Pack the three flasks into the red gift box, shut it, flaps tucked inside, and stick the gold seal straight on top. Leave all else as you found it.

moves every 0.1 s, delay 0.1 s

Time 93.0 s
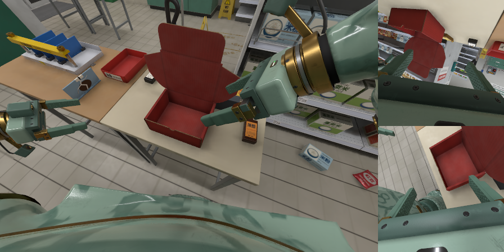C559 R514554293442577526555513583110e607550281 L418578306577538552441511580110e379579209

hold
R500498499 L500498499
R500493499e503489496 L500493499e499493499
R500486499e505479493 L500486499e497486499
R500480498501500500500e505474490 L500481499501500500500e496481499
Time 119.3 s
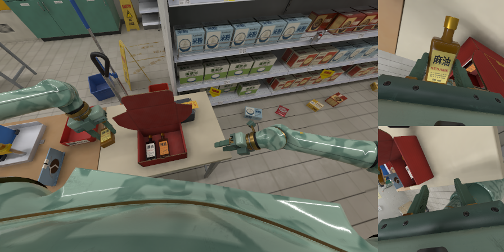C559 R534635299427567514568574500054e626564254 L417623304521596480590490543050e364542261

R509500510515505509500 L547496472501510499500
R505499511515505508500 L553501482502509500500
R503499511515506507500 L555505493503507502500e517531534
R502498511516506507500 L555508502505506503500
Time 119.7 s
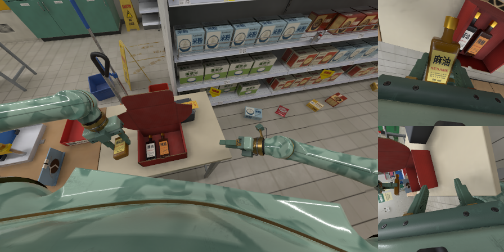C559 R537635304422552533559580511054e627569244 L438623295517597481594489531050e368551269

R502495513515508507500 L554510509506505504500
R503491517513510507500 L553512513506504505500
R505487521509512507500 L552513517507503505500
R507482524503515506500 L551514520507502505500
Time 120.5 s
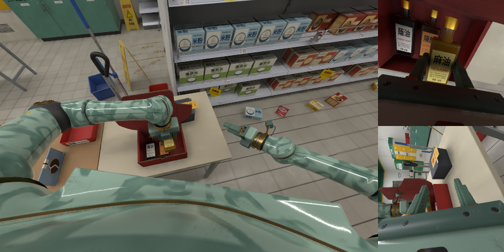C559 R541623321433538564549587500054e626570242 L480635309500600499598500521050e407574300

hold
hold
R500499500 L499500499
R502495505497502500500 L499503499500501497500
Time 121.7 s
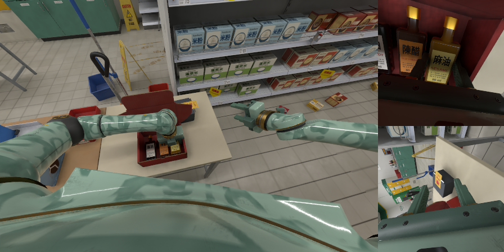C559 R548610333456559568538581455054e627547261 L483651310507600501598493517050e408583295

R507484514489515501500
R505488512492512500500
hold
R500499503498501500500
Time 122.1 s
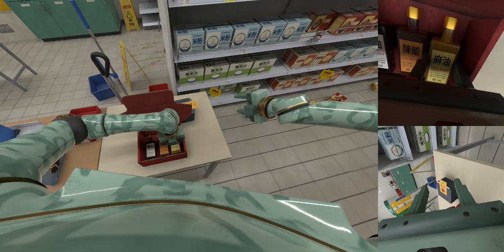C559 R550605337467566567530575441054e625541266 L483652310504600500598496517050e409583296

hold
R499500502500500500500
R499500502
hold
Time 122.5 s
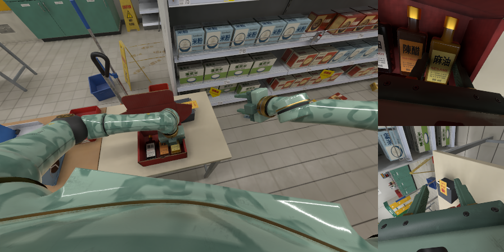C559 R550605337467567567530574440054e625541266 L482652310504600500598496517050e409583296

L500511500
L500501500
L500496500501500495500
L501496500502500495500
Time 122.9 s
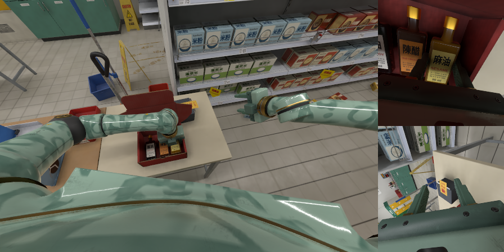C559 R550605337467567566530574440054e626540265 L483651309508600501598492517050e407583294

L502498499501500496500
L501502499
L500506500500500500500
L499509500500500501500
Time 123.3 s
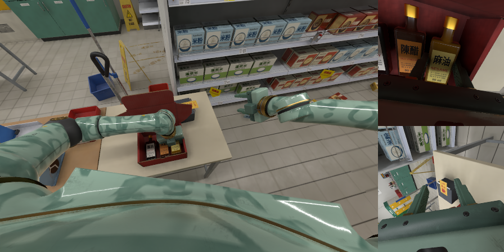C559 R550605337467567566530574440054e625540265 L483652309512599502598488517050e406584292

L499509500500500502500
L498508499500500503500
L499505499
L499502500500500501500
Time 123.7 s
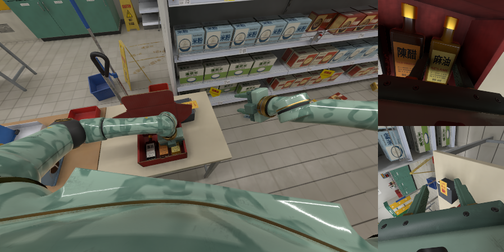C559 R550605337467567566530574440054e625540265 L483656309509600502598491517050e408585292

hold
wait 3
L500500499500500500510
L500500499500500500504
L500497499
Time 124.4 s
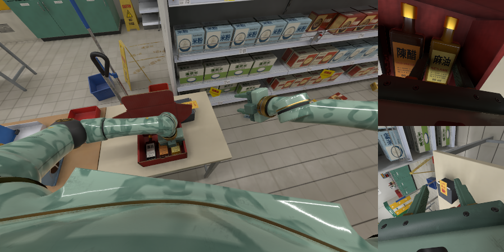C559 R550605337467567566530574440054e625540265 L482656309508600502598492517060e408585292

L499480499
L498462499
L498453499
L499452499
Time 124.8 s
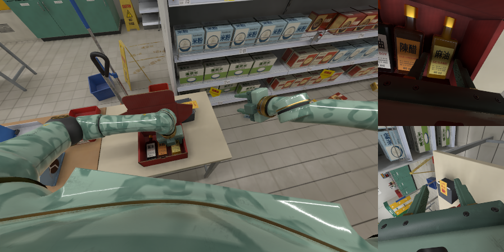C559 R550605337467567566530574440054e625540265 L482645309508600502598492517054e405580296

L499452498499500500500
L498454498
L499471499
L500489499
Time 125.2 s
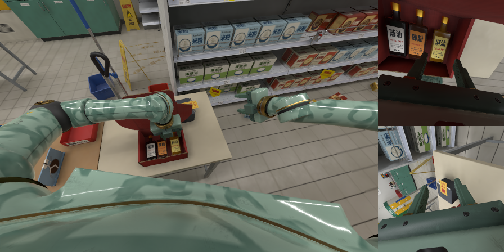C559 R550605337467567566530574440054e625540265 L481626309508600502598491517054e403570301

hold
hold
B500500501
B496501509
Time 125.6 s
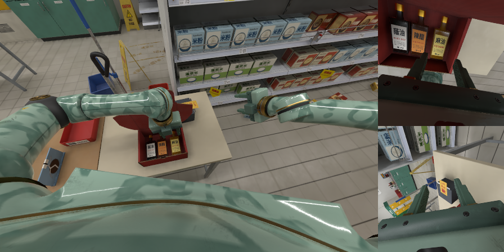C559 R550605337467567566530574440054e625540265 L481625309508600501598492517054e404570301

B489501524
B481502541
B476502554
B472503563
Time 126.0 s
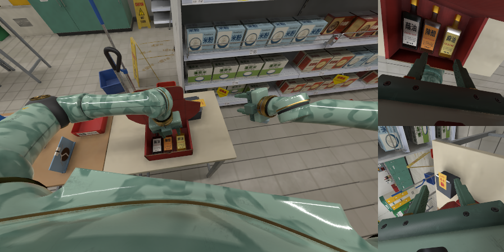C559 R550605337467567566530574440054e626540265 L481625309508600501598492517054e404570301

B470503568
B471502565
B473502559
B479502547
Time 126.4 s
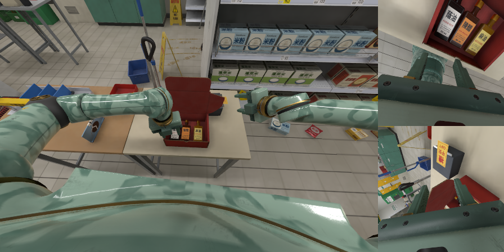C559 R550605337467567567530574440054e626540265 L481625309508600501598492517054e404570301

B486502532
B494501515
hold
hold
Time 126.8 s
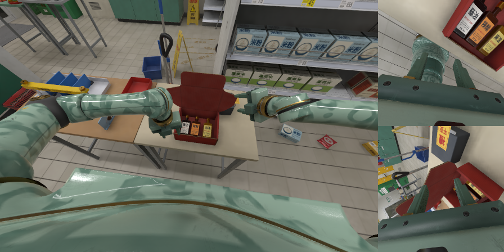C559 R550605337467567567530574440054e626540265 L481625309508600501598492517054e404570301

hold
hold
hold
hold
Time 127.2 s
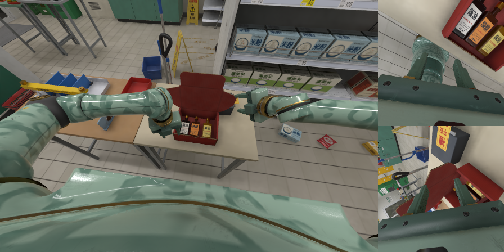C559 R550605337467567567530574440054e626540265 L481625309508600501598492517054e404570301

hold
R503496497502495501516 L508488514507503498460
R507493494504489501500 L516477527513506496460
R510492492505487502500 L520472532515507496460
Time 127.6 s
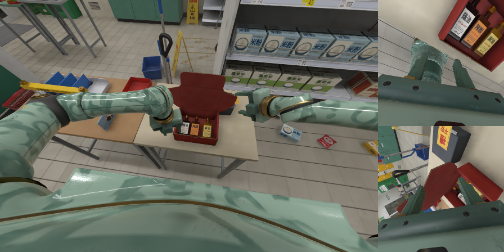C559 R551604336461565566534576445070e628539262 L485620315511599510599487512022e406569303

R509492493505488502500 L519472531516507496478
R508492493505488502500 L517472530516508496500
R507493493505488502500 L515472528516508497500
R505495496 L514472526516507498500
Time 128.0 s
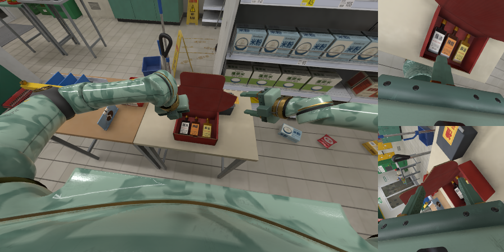C559 R555600333447558562540581457070e631536254 L492609328519593531598481497000e409566306

R502498499501498501500 L514473524516507498500
L513473522517508498500
L511473519517508499500
L509473514516508499500
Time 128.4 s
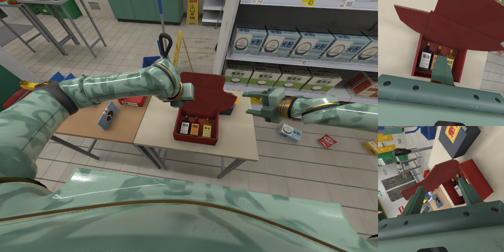C559 R555600333446557561540582459070e631535254 L498597337526583550596481481000e411564308

L508473512516508500500
L508474513516508500500
L508475513516508500500
L508477513516508500500
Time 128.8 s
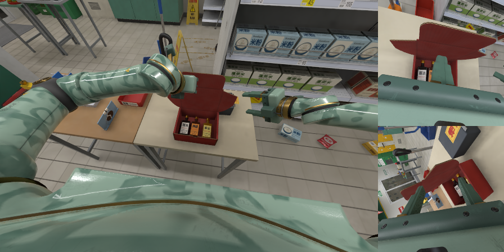C559 R555600333446557561540582459070e631535254 L501586343533569564593487466000e411562309

L508478514516508499500
L508480516516508498500
L509483518516509498500
L509486519515509497500
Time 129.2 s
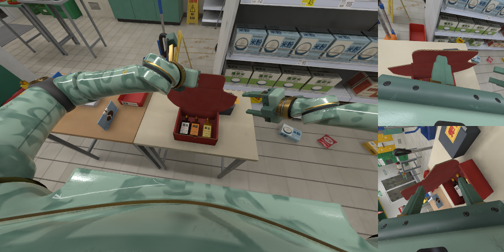C559 R555600333446557561540582459070e631535254 L506578350544552574588494452000e410562308

L510488521514508496500
L510495528512507497500
L509502532510505498500
L505503522506503498500
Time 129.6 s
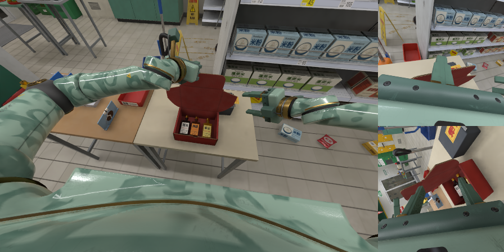C559 R555600333446557561540582459070e631535254 L510575362553536577582500443000e409563307

hold
hold
hold
hold
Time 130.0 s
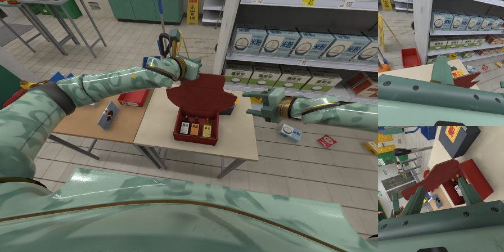C559 R555600333446557561540582459070e631535254 L510576364554534577582500442000e409564307

hold
L500500500
R499499499 L500500500
hold
hold
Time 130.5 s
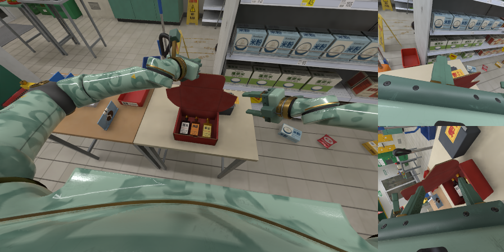C559 R555600333446557561540582459070e631535254 L510576364554534577582500442000e409564307

hold
L499507496
L497513491
L495513487503499498500e493513491
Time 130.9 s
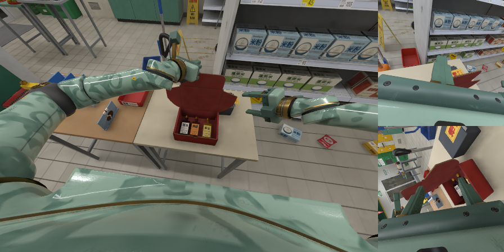C559 R555600333446557561540582459070e631535254 L510579362554534577582500442000e408566306

L495509483507499496500
L496504478511500493500
L496502476513501492500
L496502478514501491500
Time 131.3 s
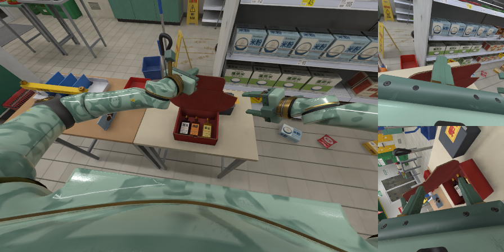C559 R555600333446557561540582459070e631535254 L508580354556517581582500443000e405575299

L497503483514500491500e495524478
L497506487514500491500e498522479
L498511490513500492500e500522479
L499521492509500494500e502520481
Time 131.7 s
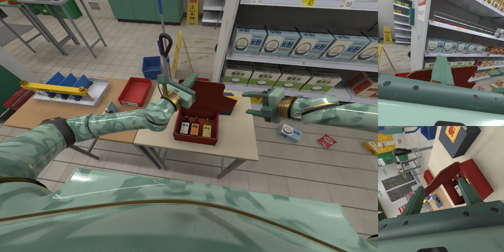C559 R555600333446557562540582459070e631535254 L506579348557489582582501443000e403585290

L499532496504500497500e503517485
L500540501501500499500e504514488
L500533503501500499500
L500530502
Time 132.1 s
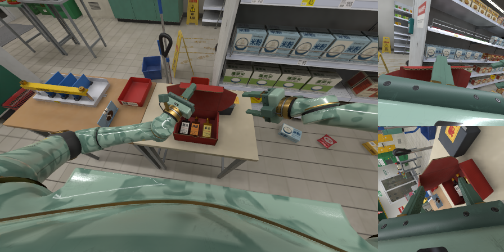C559 R555600333446557561540582459070e631535254 L506592346556482581582500443000e405591284

L499525501500500500500
L494504494
L487483485
L476481477498500501500
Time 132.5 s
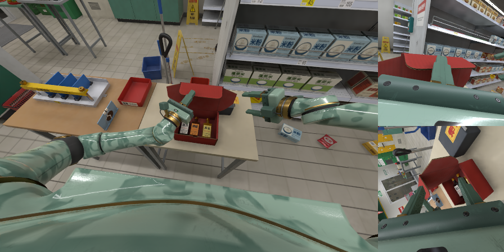C559 R555600333446557561540582459070e631535254 L504594343556482581582500443000e402592281

L469491478495500503500e466483488
L473506497490499506500e473480497
L480518519485499508500
L481522528483499508500
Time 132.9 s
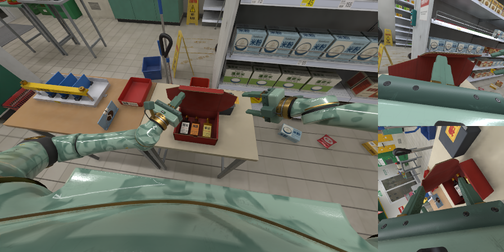C559 R555600333446557561540582459070e631535254 L493596342557498582582498443000e392584279

R500501503500501500500 L477522526484498509500
R499502519499507500500 L469520520484497510500
R499505536497513499500 L463517515485497511500e480468506
R501509541497517499500 L458516514485497511500e479465504
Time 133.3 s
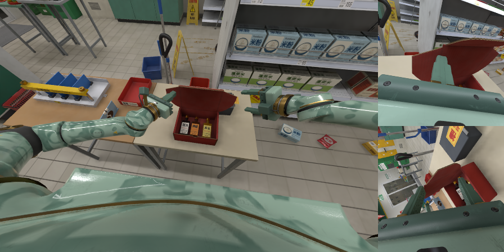C559 R555601341452559565536581454070e629538260 L481605351553525581584498446000e385574283

R503511538497518499500 L458516514485497511500e482466503
R504511529498518499500 L467517517484497511500
R504511523498518498500 L478519524484497510500
R503512520498518498500 L493522532484498509500
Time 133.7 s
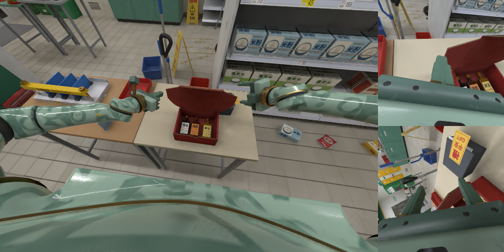C559 R557607355472563573525578442070e622544270 L467613359544550575586500449000e381562286

R502510518498517498500 L504522536484499508500
R501505510499511499500 L506513524490499505500
L503504507
R500498498 L500500498499500501500
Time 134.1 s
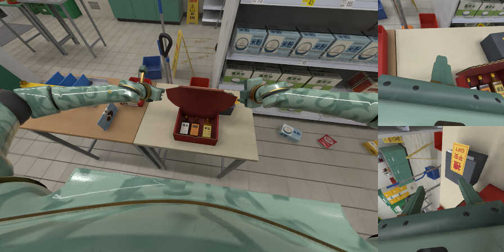C559 R557609359485564575516576438070e618547274 L468619369538564567587500450000e388559295

hold
hold
hold
hold
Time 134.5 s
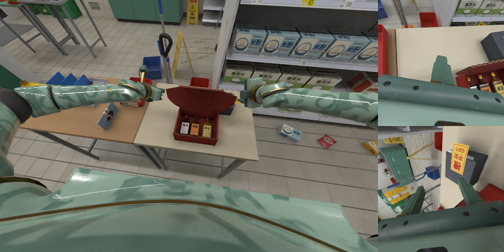C559 R557609359485564575516577438070e618547275 L468619369538565566587500450000e389558296

L500499498
L500499498
R500500500
hold
hold
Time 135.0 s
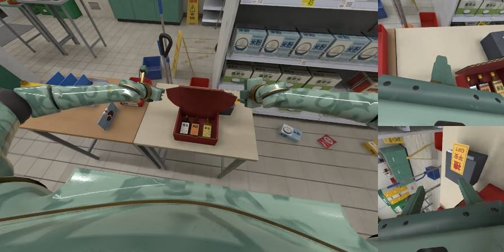C559 R557609359485564575516577438070e618547275 L468619369538565566587500450000e388558296

hold
R492499499 L508500496
R486499498 L514500492
R487500491 L511500486
R491500484 L505500480
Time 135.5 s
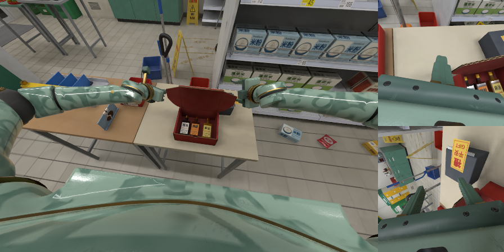C559 R553609359485564575516577438070e616549276 L472619366538565566587500450000e390560296

R492501479500500502500 L502501475e493502493
R491502477499501504500 L502502474
R488503477498502506500e503504495 L507503474500502499500
R485503479497502508500 L511503475
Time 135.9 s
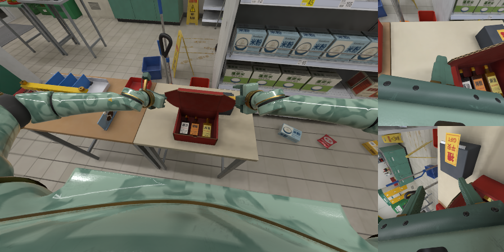C559 R550610350484565575513576437070e618550273 L472620356538564567587501450000e387561293

R482504482497503509500 L515504476499502499500
R482505485497503509500 L517505478499503500500
R484506489495503511500 L518505482499506500500
R487506492492503513500 L517504486500508500500
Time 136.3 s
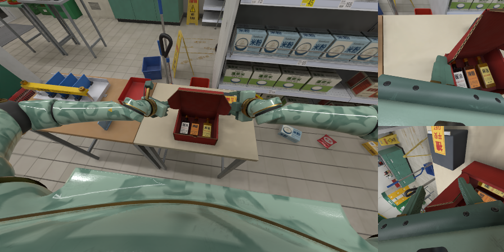C559 R543612342479566572501574433069e618554273 L477621347540565565585500447000e388565292

R489506495491505514500 L516503489500509499500
R490507497490506515500 L513502491500509499500
R491508498488505515500 L511502493500511499500
R491507499488504513500 L510502494500513500500
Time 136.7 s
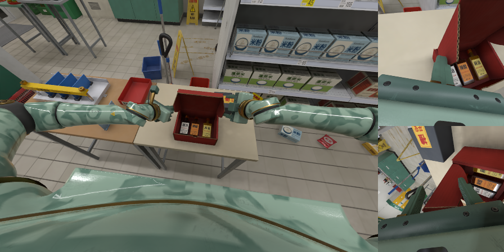C559 R539615340469570564482562423069e617555273 L483622342549564559577500437000e388565292

R491507499489502510500 L509502495500513500500
R491507499491498507500 L508503495499513499500e500489506
R492504499495492501500 L505503495499512499500e500488506
R493502498500486496500 L502504495500510500500e499490504
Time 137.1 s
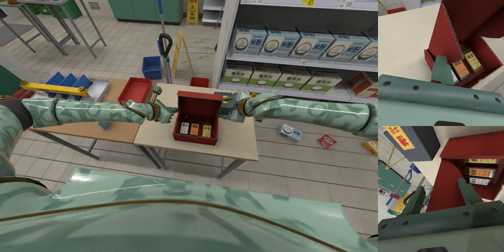C559 R535618340460575553475547415069e616552276 L487623340560563549564499423000e388560294

R493501497504484494500 L500504496500508500500
R493501496507485493500 L500504496500507500500
R493501495511488493500 L500504496500505500500
R494502494513490493500 L499505496500504500500
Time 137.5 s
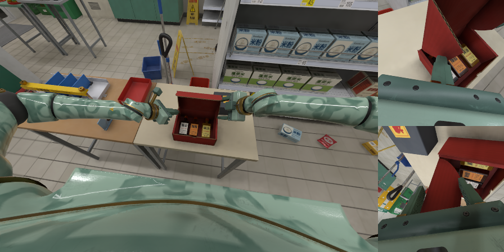C559 R533618339456575549498554416070e615551277 L487625338565563541554499416000e388558295

R495502492515491493500 L499506496500504499500
R495504491516492493500 L500507495500503499500
R496507490517495495500 L499510494500503499500
R497510488518499496500 L499513493500503499500
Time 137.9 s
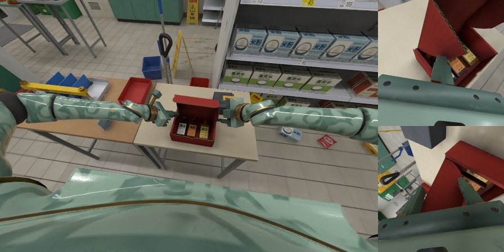C559 R531620336457567560514571431070e616559272 L486628336568563538550498413000e387559295

R498512488519500497500 L499515493500503499500
R499511489517500497500e499529480 L498513494499503500500
R500509490509498494500 L487507497495497504500
R501507493500497490500 L477501501491491508500
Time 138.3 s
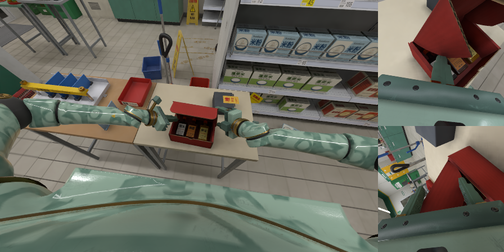C559 R531623332459552575517585450071e616570265 L485634334569563534547497412000e387560294

R502505495496497488500 L474497500489489510500
R503503495495498489500 L475496498488488510500
R505503494495499489500 L478496495488488510500
R505504494497499488500 L481495491488488510500
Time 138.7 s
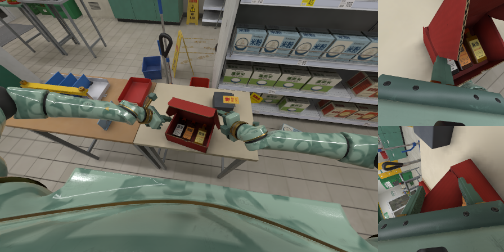C559 R532625330465562570532578447070e615566269 L474633334554578533561491421000e385550296

R503504493498499488500 L484494488488488511500
R502505492499498487500 L486494486488488511500
R502505494500498487500 L489494483488488511500e508484510
R501504495500498488500 L492494482489489510500
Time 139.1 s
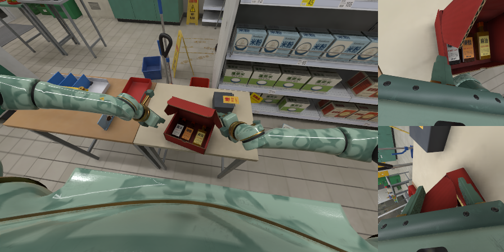C559 R534627327476569568547570446070e613566272 L467630329535590527575490435000e387544299

R500503496 L496495488493493506500
R500501499500499497500 L498498495
L499500498499500501500
hold
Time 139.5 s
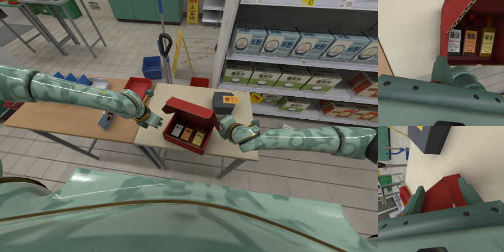C559 R534628326481571568554566447070e612566273 L466629325526594522581491442000e388541300

L500499500
R501499500 L502500498501500499500
R513495500500502501500e510490495 L511504485504503496500
R523490502500503503500 L521510470508507493500
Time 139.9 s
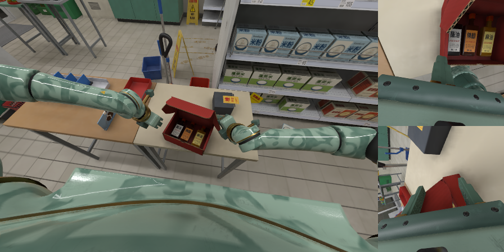C559 R535628326481571568554566447070e613564273 L467629324527594523581491442000e388543300

R517486508499507508500 L525514463510509491500
R505484515499510511500 L522518463510509491500
R507482521498512513500 L518523468510510491500
R516480524497513513500 L517525472511511492500
